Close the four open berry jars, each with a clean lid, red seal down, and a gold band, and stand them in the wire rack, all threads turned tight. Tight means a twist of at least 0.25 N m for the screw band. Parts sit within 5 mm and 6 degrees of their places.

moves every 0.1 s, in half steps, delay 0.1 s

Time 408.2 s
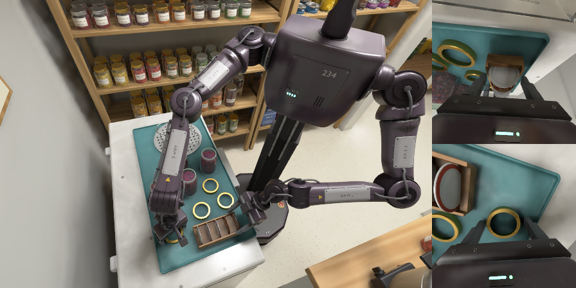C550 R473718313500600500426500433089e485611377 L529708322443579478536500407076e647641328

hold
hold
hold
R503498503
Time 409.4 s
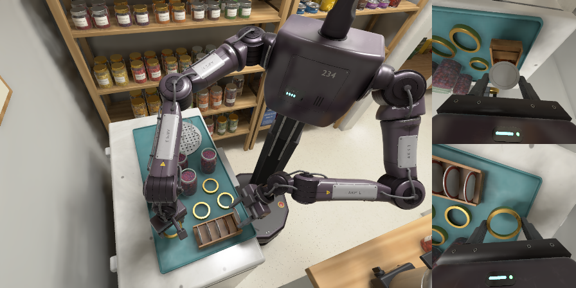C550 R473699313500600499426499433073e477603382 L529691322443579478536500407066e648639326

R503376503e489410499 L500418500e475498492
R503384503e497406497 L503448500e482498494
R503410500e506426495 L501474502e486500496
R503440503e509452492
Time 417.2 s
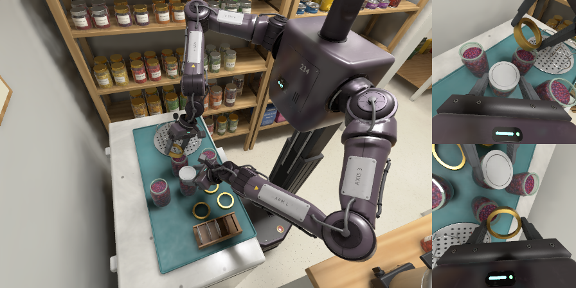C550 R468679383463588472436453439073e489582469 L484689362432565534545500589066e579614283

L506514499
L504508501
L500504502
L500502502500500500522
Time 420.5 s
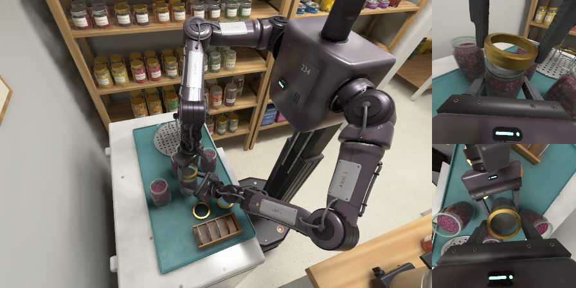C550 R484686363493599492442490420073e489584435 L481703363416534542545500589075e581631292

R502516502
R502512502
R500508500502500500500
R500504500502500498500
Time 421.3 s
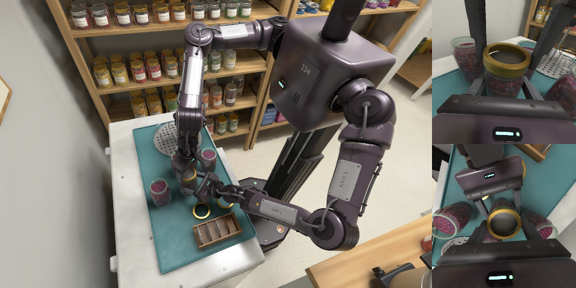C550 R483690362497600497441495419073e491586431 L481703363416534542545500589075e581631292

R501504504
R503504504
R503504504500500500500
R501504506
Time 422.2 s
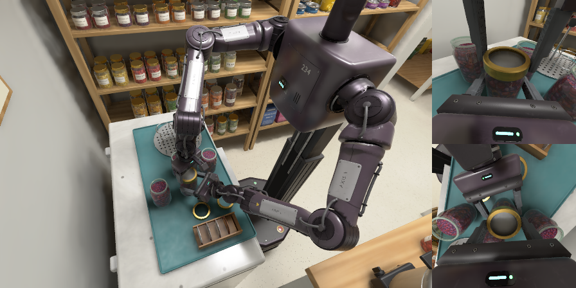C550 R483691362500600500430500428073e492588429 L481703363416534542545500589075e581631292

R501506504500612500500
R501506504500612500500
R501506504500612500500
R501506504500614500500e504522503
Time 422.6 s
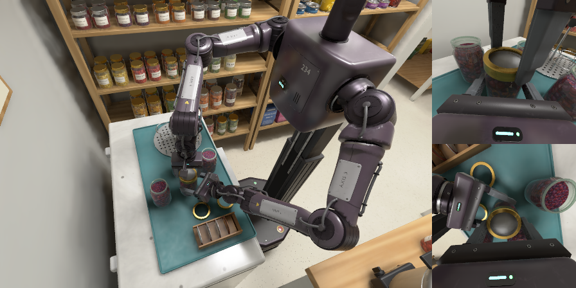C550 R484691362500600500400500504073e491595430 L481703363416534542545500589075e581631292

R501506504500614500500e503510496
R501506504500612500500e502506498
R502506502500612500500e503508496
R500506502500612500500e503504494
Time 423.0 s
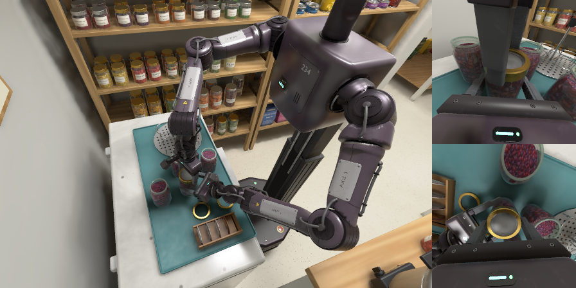C550 R484691362500600500438500578073e492598431 L481703363416534542545500589075e581631292

R499506504500612502500e503506496
R499506504500612502500e502504498
R499506504500614500500e503504496
R499506504500614500500e503506494
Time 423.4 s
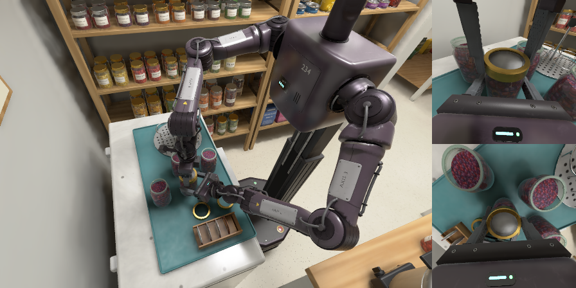C550 R484691362500600500517500599073e492598431 L481703363416534542545500589075e581631293

R499506504500612500500e503504496
R499506504500612500500e502506498
R499506504500614500500e501504492
R499506504500614500500e502504498
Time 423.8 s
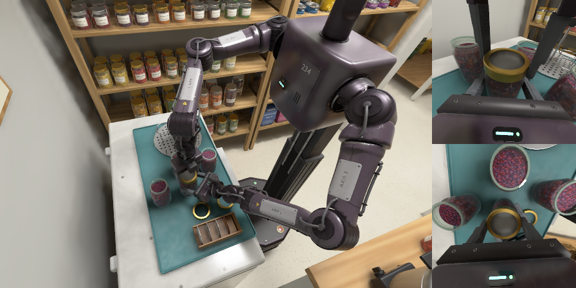C550 R484692362500600500585500552073e492599431 L481703363416534542545500589075e581631293

R499506504500612500500e503506496
R499506504500612500500e502504498
R499506504500612500500e502506500
R499506506500614500500e501502496
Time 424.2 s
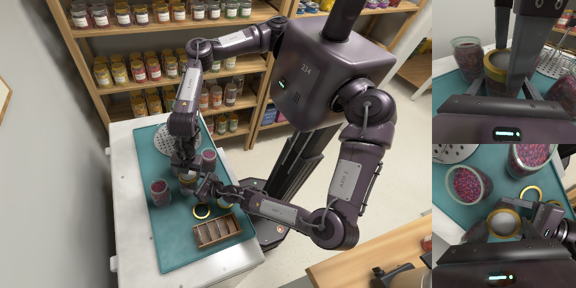C550 R483692362500600500595500470073e492599431 L481703363416534542545500589075e581631293

R499506506500606500510
R499506504500566500500
hold
hold
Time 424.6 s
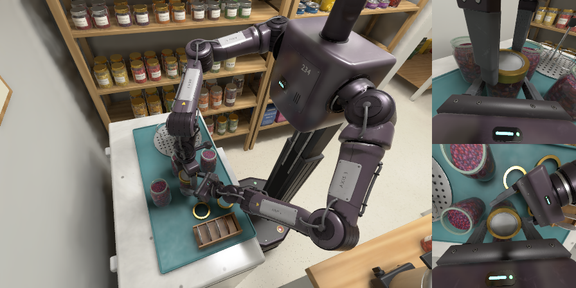C550 R483692362501600500553500416074e492600431 L481703363416534542545500589075e581631292

R504498503500494500500
R504496503500456502500
R504496503500416502500e499474490
R501498504500398500500
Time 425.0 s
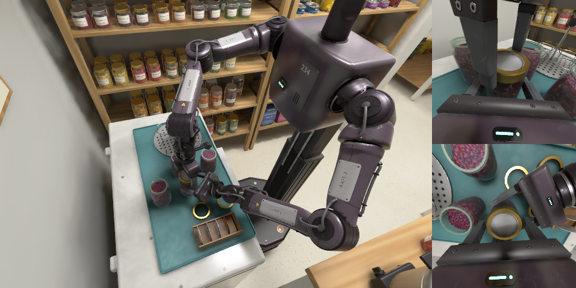C550 R483693362500600500564500423083e492600431 L481703363416534542545500589075e581631292

R502498502500394500500
R502498502500394500500
R502498502500394500500e502470484
R502498502500394500500
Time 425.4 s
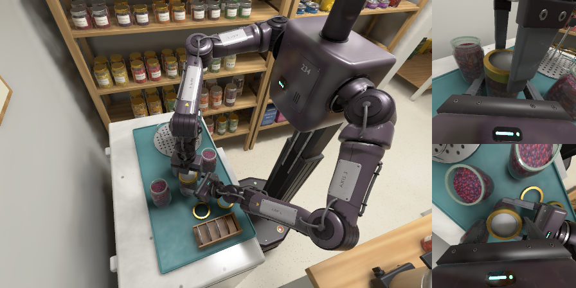C550 R483693362500600500600500492083e492594429 L481703363416534542545500589075e581631292

R501496504500396500500
R501496504500396500500e502472484
R502498502500394500500
R502498502500396500500e509466479
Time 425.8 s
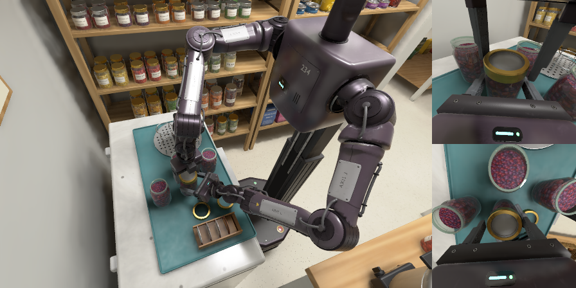C550 R483692362500600501575500566083e492587427 L481703363416534542545500589075e581631292

R502498502498396500500
R504498503498394500500e508480485
R501498504500394500500e503492494
R501498504500396500500e503498494
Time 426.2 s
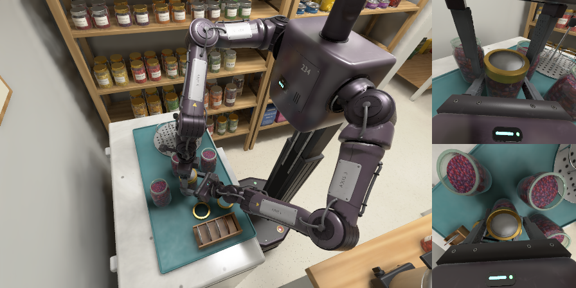C550 R483692362500600500503500600083e494580423 L481703363416534542545500589075e581631293

R502498502500396500500e500504498
R502496502500394500500e500506498
R501498504500402500482
R502498502498440500500
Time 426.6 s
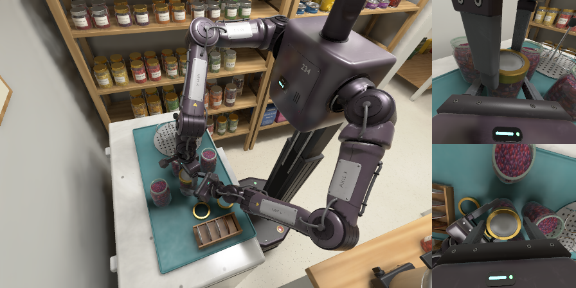C550 R483692362500600500430500572083e494579423 L481703363416534542545500589075e581631293

R502498502498480500500
hold
hold
hold
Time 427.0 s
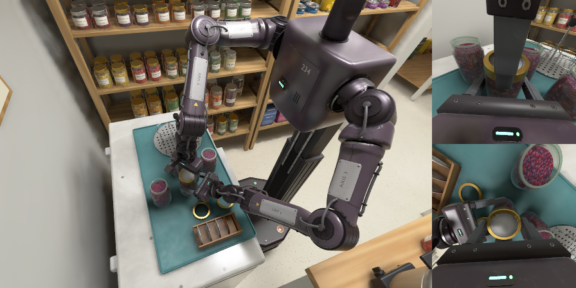C550 R483692362500600500414500550074e494578423 L481703363416534542545500589075e581631292

R501500504502508502500
R501500504502544500500
R501500504500582500500
R501500504500600500500
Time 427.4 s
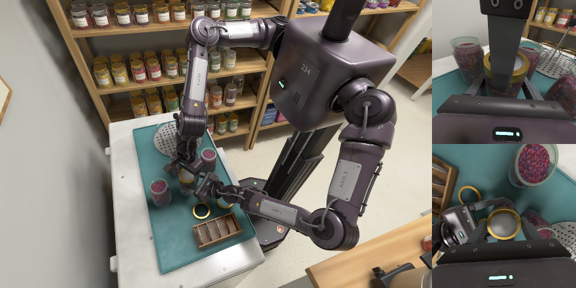C550 R483692362500600500422500562074e494579423 L481703363416534542545500589075e581631293

R501500504500602500500
R501500504500602500500
R501500504502604500500
R501500504502604500500
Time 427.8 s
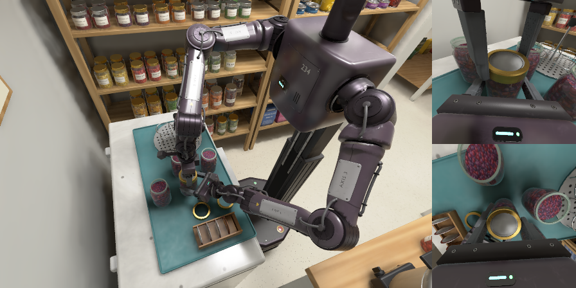C550 R483692362500600500488500599074e492587427 L481703363416534542545500589075e581631292

R501498504500602500500
R501498504500602500500
R501498504500602500500e502524502
R502498502500602500500
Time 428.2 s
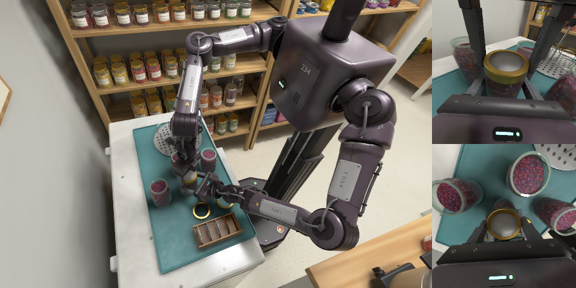C550 R483693362500600500562500578074e491594430 L481703363416534542545500589075e581631292

R502498502500604500500
R502498502500604500500e503520496
R502498502500600500500e503506496
R502498502500580500500
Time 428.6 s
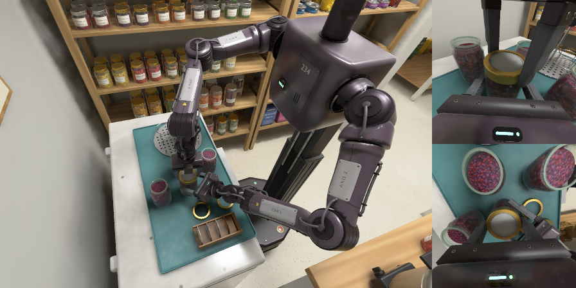C550 R483693362500600500599500511074e492599431 L481703363416534542545500589075e581631292

R502498502500560500500e503504496
R502498502500548500500e501494494
R502498502500544500500
R502498502500540500500
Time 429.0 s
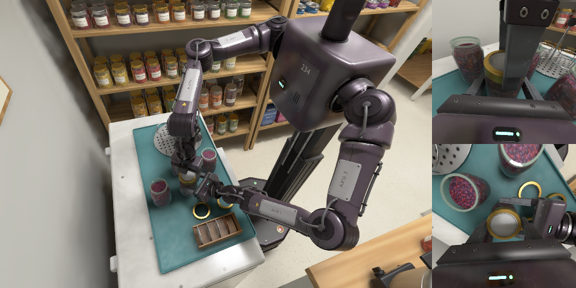C550 R483693362500600500593500462074e492599431 L481703363417534543546500589075e581631292

R501498504500536500500e502504498
R501498504500522500500
hold
hold
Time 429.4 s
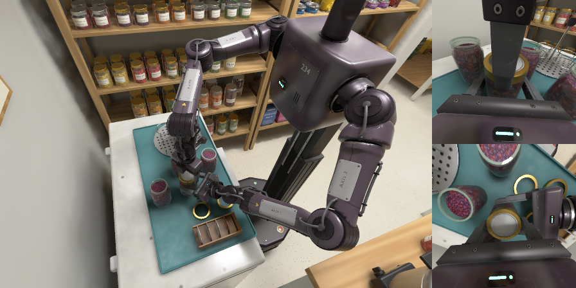C550 R483693362501600500582500443074e492599431 L481703363417534544546500589075e580631292

L504500501500496500513
hold
hold
hold
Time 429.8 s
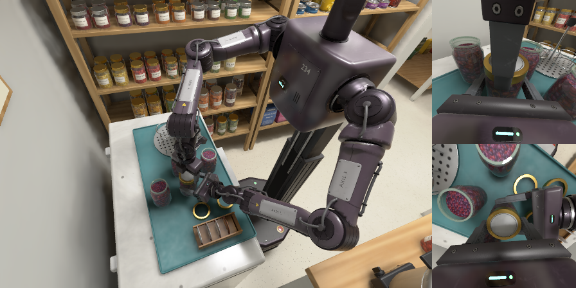C550 R484693362500600501582500443074e492599431 L481703363417534544546500589075e581631292

L502498502
hold
R502494502 L502496502
R502478502e498480502 L517490494
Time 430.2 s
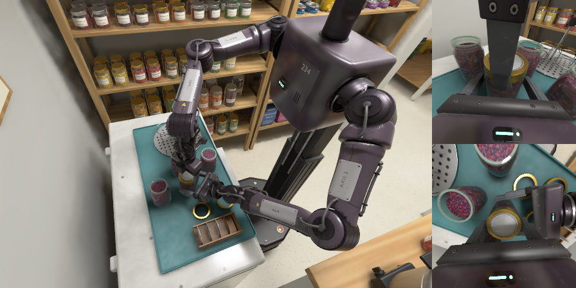C550 R483693362501600501581500441074e492600431 L481703363416534542545500589088e581631292

R502454502e494456499 L534482484500498500500
R502416500e494418499 L550474474511492493500
R506386501e496390499 L557474465524482483497
R504378503e504388503 L548480460542464471500
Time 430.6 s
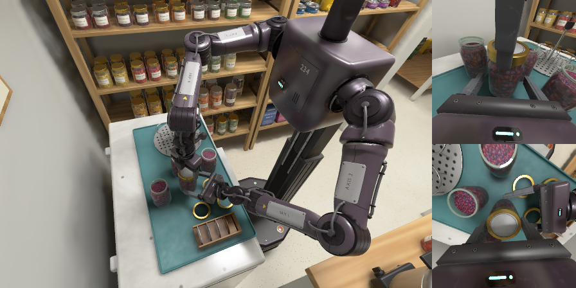C550 R483684362501600500581499442074e491590431 L487700359416535541542496590088e587628288

R503390506e512398504 L534490460560450462500
R501418520500496502500e510424515 L523496461566444460500
R501448538500490502500e504450533 L519498462568440463500
R505474569498480500500e496466560 L519496464569438465500
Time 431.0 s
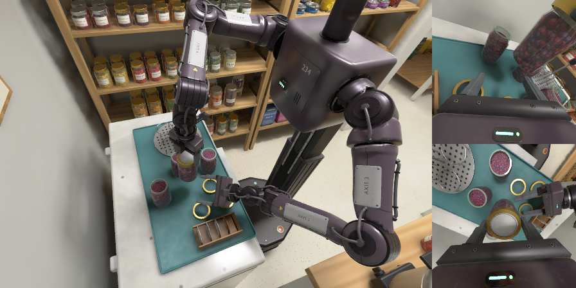C550 R484662364500600500582500443074e492568434 L496697350414543528504452587085e597624284

R507488598500472500500e493476586 L521496464569436469497
R511494616500468500500e495486598 L523496465568434473500
R512494621500466500500e502488603 L523496465568432477500
R514494621500464500500e512490605 L523498463567430479500
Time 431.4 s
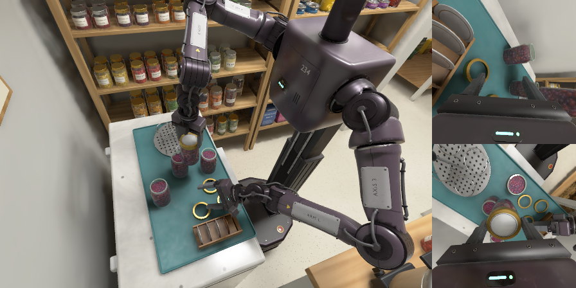C550 R485659383500600500591500460074e491563452 L500697341417554512455421541082e604623283

R514496621502464500500e520494606 L523498463569428483497
R510496620502466500500e528500605 L521496462566426487500
R506500620500466500500e538506608 L521496462564424488500
R494508618500464500500e545512603 L523498465564424490500
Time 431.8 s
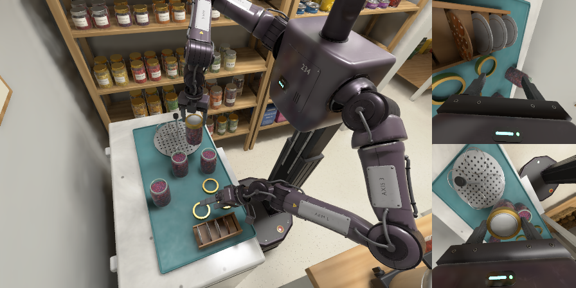C550 R487659409500600500599500486074e495561477 L505696332422563497441426469079e609621283

R483518615502462500500 L525496467563422494497
R468530605502462500500 L525496465561420496500
R453540595500462500500e532546559 L523498463559420498500
R442546585500464500500e523550541 L523498463557420500500
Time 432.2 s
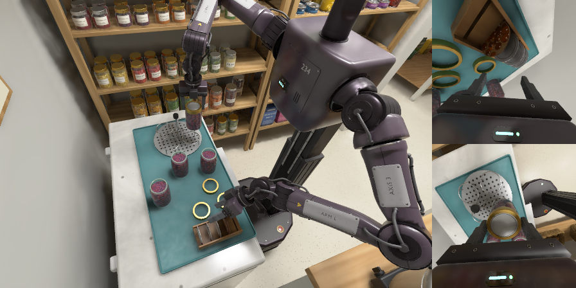C550 R483664434500600500599500515074e505567499 L510696325431571485475458413076e613620282

R443548579502468500500e515546526 L523498467552422501500
R458534559502476500500e510534517 L518498474540440503500e506500501
R473518537500484500500e505524509 L512496483526460503500e502498500
R488504515500492502500 L509496491512480502500
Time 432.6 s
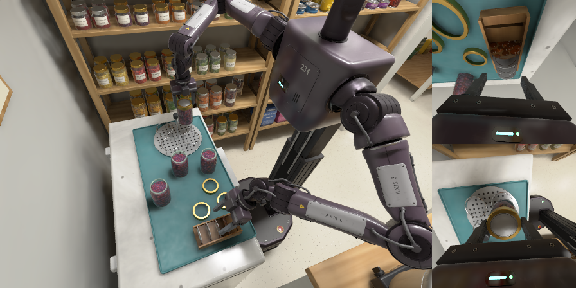C550 R472675452500600501593499537074e510577507 L514695318441578478528494404076e617619282

L506500497504494501500
hold
hold
hold
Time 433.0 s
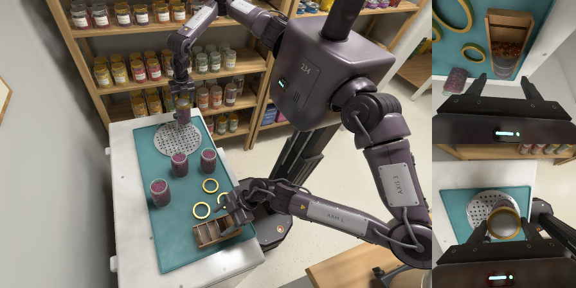C550 R470676454500600501591500541074e511578508 L514695316443579477536500407076e617619283

hold
R502494498
R503494496
hold
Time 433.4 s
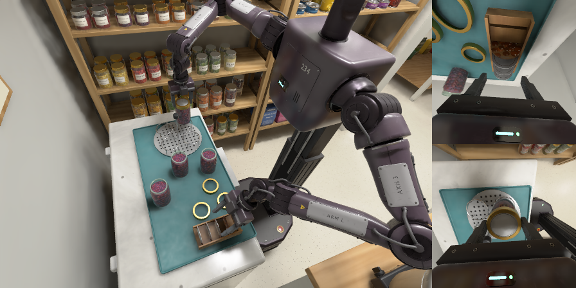C550 R470676453500600501591500541074e511578508 L514695317443579477536500407076e617619283

hold
hold
R506494499 L500508498
R508494497 L498518498
R506496497 L496522499
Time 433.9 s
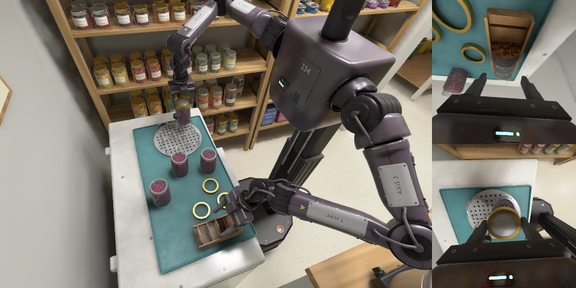C550 R470676453500600501591500541074e510578508 L514696316443579477536500407076e617619283

R504502497 L496522499
R502516498 L498526500
R502530500 L498530498
R504542501e487522488 L498528498
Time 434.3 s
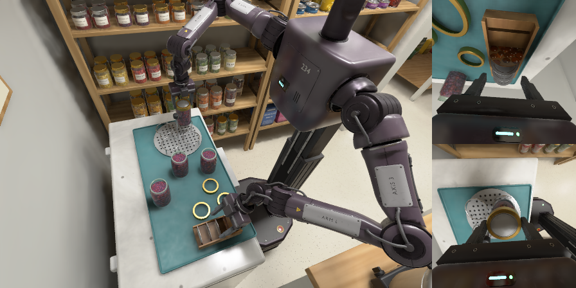C550 R470678452500600501591500541074e510579507 L513701316443579478536500407076e615623284

R504546499500498500500e489530492 L500522500
R504536499e489524490 L502516500
R502520500e491514491 L502512500
R504508501 L504510499
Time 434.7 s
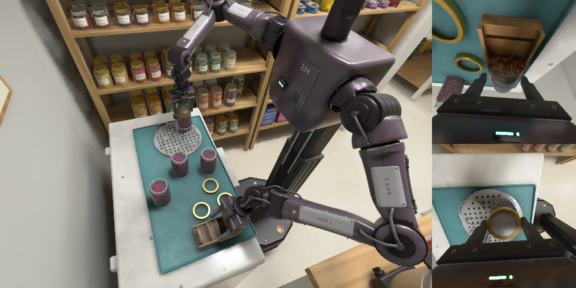C550 R470689453500600501591500541074e508584505 L512707316442579478536500407076e614625286

R504502499 L504506499
R502498498 L504504499
R502502500500500500513 L502504500500498500483
R502502500
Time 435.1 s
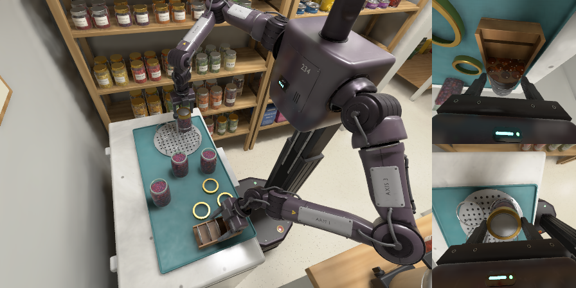C550 R470691452500600501591500541074e508585505 L512709316442579478536500407076e614626286

hold
hold
hold
hold
